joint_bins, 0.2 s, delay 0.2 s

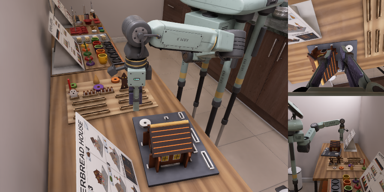R joints -61 117 83 79 64 101 13, 746 158 198, 0 0 -100, -58 -82 0, 25. Torso joints 575. Base. Camera 1080 579 618, -53 -61 -59, -77 64 3

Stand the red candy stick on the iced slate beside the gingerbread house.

145 125 127 130 130 128 121 53 128 128 128 128
